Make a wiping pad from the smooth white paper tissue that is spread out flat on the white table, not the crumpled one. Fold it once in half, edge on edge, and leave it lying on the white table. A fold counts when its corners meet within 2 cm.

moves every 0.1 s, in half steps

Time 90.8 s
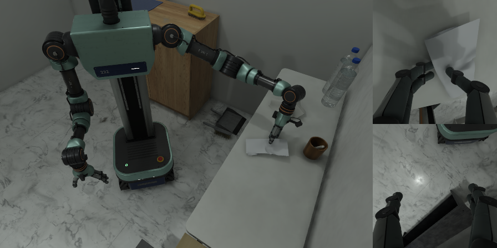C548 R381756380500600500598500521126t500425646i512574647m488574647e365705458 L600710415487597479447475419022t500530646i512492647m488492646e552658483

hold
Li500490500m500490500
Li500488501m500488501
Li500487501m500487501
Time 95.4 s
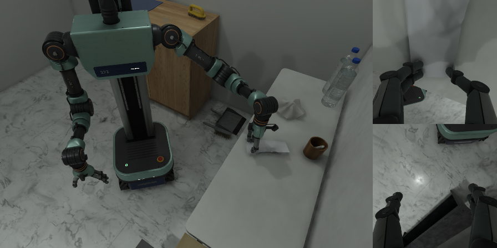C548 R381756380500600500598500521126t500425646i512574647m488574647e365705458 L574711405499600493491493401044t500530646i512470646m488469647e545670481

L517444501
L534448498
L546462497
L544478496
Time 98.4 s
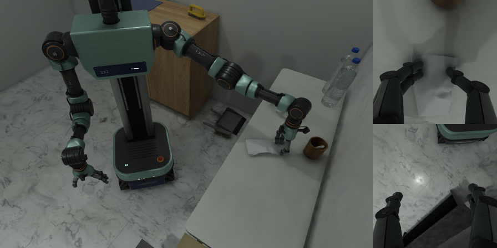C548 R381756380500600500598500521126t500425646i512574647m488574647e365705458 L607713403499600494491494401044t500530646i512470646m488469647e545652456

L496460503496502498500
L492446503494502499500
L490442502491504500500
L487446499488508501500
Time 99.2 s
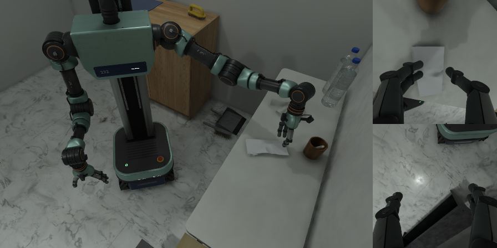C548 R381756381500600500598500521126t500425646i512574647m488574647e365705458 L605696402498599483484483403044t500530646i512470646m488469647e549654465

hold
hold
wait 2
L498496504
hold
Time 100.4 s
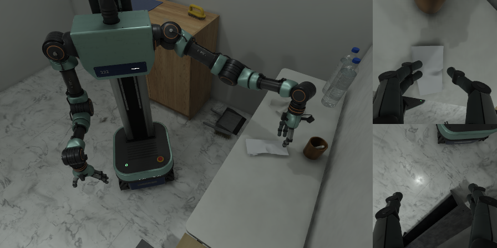C548 R381756380500600500598500521126t500425646i512574647m488574647e365705458 L604695401497598483482482403053t500536646i512465647m488465647e549653465

L467464476496524500500t500524500i500475500m500476500
L461460466495530502500t500527500i500478500m500473499
L458466463495532502500t500525499i500479500m500479500
L457470460495534502500i500487500
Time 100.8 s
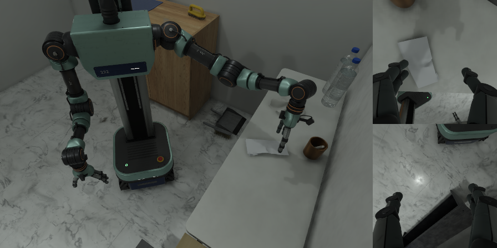C548 R381756380500600500598500521126t500425646i512574647m488574647e365705458 L597688395492598480463479410116t500568646i512437647m488434647e547652461

L456476457495536502500t500506499i500489499m500492499
L459480456496536503500t500502500
L459484456496534503500
L462488458497530501500
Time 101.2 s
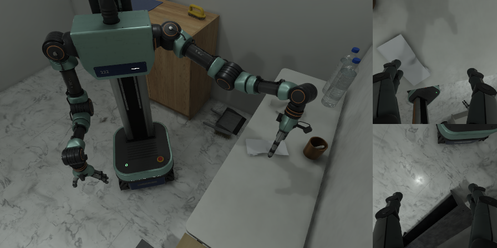C548 R381756380500600500598500521126t500425646i512574647m488574647e365705458 L588684385485597480441475423126t500575645i512426646m488427646e543649451

L471492467497524501500m500499500
L479492475499518502500
L490494489500508500500
hold
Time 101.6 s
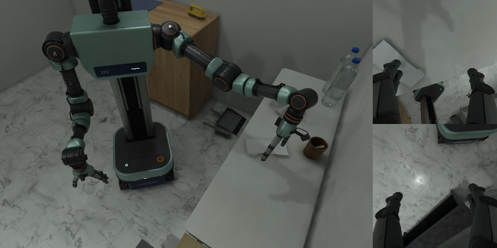C548 R381756380500600500598500521126t500425646i512574647m488574647e365705458 L583683379481597482431474432126t500576645i512425646m488426646e540645445

L498498504
hold
L497500501500502500500
L492510494504508495500
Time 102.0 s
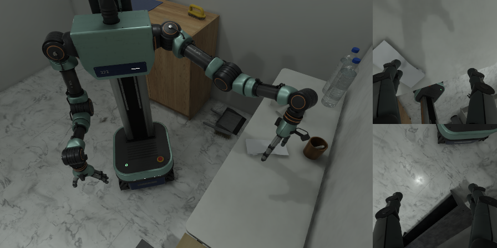C548 R381756380500600500598500521126t500425646i512574647m488574647e365705458 L584683379482597482431474432126t500576645i512425646m488426646e540645445

L486524487507514490500
L481540480510520487500
L482550478512526484500
L481554475513528482500
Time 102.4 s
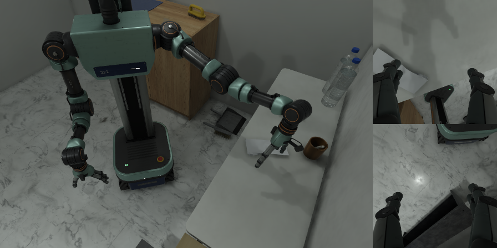C548 R381756380500600500598500521126t500425646i512574647m488574647e365705458 L581692375488599491420485442126t500576645i512425646m488426646e535644440

L481554480511524481500
L484546486508520484500
L489536490506514487500
L493518497503508493500
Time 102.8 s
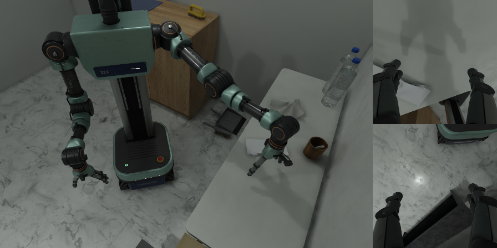C548 R381756380500600500598500521126t500425646i512574647m488574647e365705458 L578702371499600499411499454126t500576645i512426646m488426646e530646435

hold
L498498504
hold
hold
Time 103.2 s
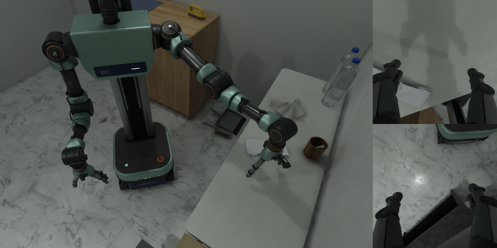C548 R381756380500600500598500521126t500425646i512574647m488574647e365705458 L578703371500600500410500456126t500576645i512426646m488426646e530646435

L493480501499496502500
L487460500497490505500
L478442499494486508500
L470436499493482510500
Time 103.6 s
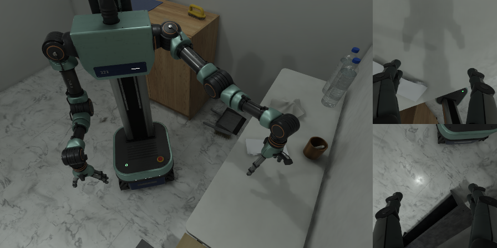C548 R381756380500600500598500521126t500425646i512574647m488574647e365705458 L576696371497600498413496450126t500576645i512426646m488426646e530647435

L462436496493482510500
L460442492495482511500
L464458492496486509500
L470470493495490506500
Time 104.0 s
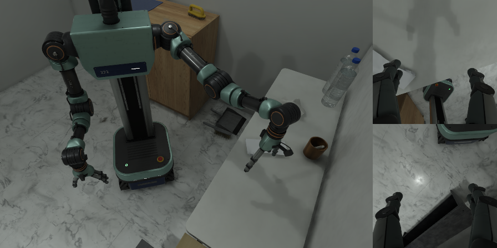C548 R381756380500600500598500521126t500425646i512574647m488574647e365705458 L568685369490599492421488440126t500576645i512426646m488426646e530648436

L483484499
L493492501
hold
hold
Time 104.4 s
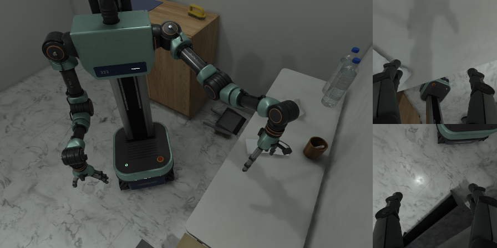C548 R381756380500600500598500521126t500425646i512574647m488574647e365705458 L566683368489599491422486439126t500576645i512426646m488426646e530649436

hold
hold
hold
hold
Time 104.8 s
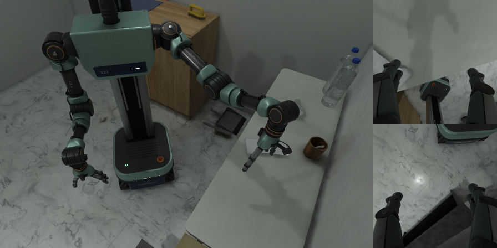C548 R381756380500600500598500521126t500425646i512574647m488574647e365705458 L566683368489599491422486439126t500576645i512426646m488426646e530649436

hold
hold
hold
hold
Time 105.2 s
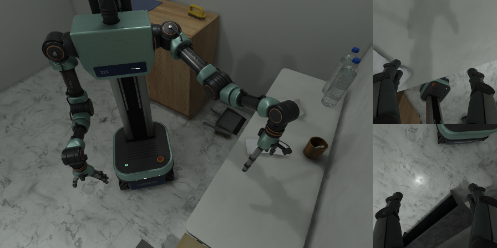C548 R381756380500600500598500521126t500425646i512574647m488574647e365705458 L566683368489599491422486439126t500576645i512426646m488426646e530649436

done
